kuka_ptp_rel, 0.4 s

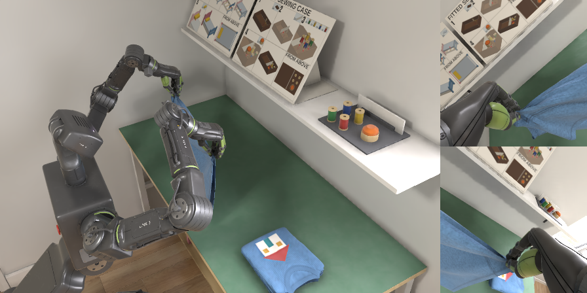R joints 127 36 -77 106 85 -102 71, 439 -122 389, 15 0 -99, 99 -7 15, 0, tips 16 36 125, 22 48 125, 7 48 125, -12 47 122, -27 49 109. L joints 107 55 -52 99 78 -104 34, 471 292 389, 14 0 -99, -99 7 -14, 0, tips 15 -39 124, 21 -53 126, 4 -51 126, -12 -47 121, -27 -49 109. Torso joints 302. Base. Camera 2 -1179 1239, 32 74 -59, 90 -44 -6

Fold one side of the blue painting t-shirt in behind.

R: PTP_REL {A1 0.14, A2 -0.14, A3 -0.05, A4 0.04, A5 0.05, A6 -0.40, A7 0.49}
L: GRIP(0.5)
